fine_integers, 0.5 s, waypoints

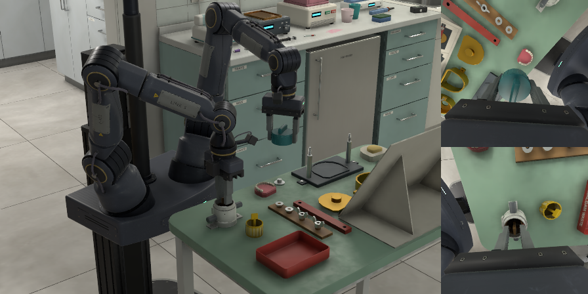R 410 -97 935, 0 0 -100, 98 -20 0, 23. L 410 153 1026, 0 0 -100, -93 -36 0, 61. Camera 1432 -1236 1742, -62 68 -40, 74 67 -1
40950,-9719,93502,24306,19873,58,2283,40972,15288,102619,25875,-17784,11,6061

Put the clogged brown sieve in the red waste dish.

40937,-9755,93454,24225,19981,45,0,40965,15288,102631,25878,-17788,7,4775
